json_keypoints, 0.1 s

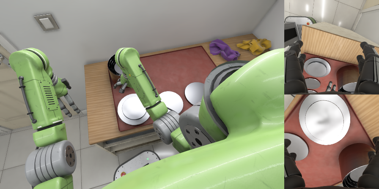R 448 -174 150, 1 0 -100, 81 59 0, 126, tips 18 -94 133, 18 94 134, -18 94 134, -18 -94 134. L 515 121 219, 0 0 -100, 100 0 0, 126, tips 18 74 147, 18 -74 147, -18 -74 147, -18 74 147. Base. Head -30 60. Camera 90 -33 779, 43 -25 -87, -50 -87 0
{"right": {"points": [447.0, -173.6, 270.3, 388.7, -217.0, 150.0, 507.1, -131.4, 150.6], "thumb": [18.4, -93.9, 132.7], "index": [18.4, 94.5, 133.5], "middle": [-18.4, 94.2, 133.9], "ring": [-18.4, -94.2, 133.8]}, "left": {"points": [514.9, 121.1, 338.9, 587.6, 120.9, 218.6, 441.5, 121.4, 219.1], "thumb": [18.4, 74.0, 146.6], "index": [18.4, -74.1, 146.5], "middle": [-18.4, -74.1, 146.5], "ring": [-18.4, 74.1, 146.5]}, "base": [0.0, 0.0, 0.000], "head": [-0.523, 1.048]}

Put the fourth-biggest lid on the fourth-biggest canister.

{"right": {"points": [421.6, -166.4, 242.5, 362.4, -209.7, 122.7, 480.6, -123.9, 122.3], "thumb": [18.4, -94.0, 133.2], "index": [18.4, 94.5, 133.7], "middle": [-18.4, 94.5, 133.7], "ring": [-18.4, -94.3, 134.0]}, "left": {"points": [515.2, 120.9, 338.8, 587.9, 120.8, 218.6, 441.8, 121.2, 219.1]}, "base": [0.0, 0.1, 0.000]}
